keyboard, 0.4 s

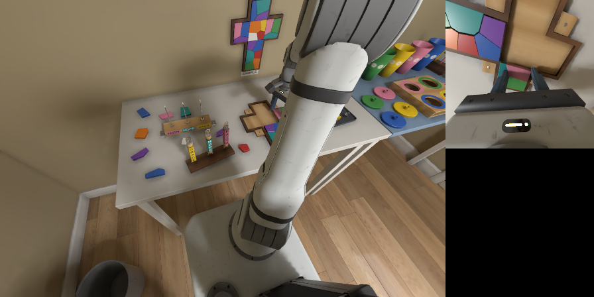R 227 498 533, 0 100 0, -61 0 79, 49. Camera 527, 0 82 57, 100 0 0

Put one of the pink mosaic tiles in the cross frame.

> z15
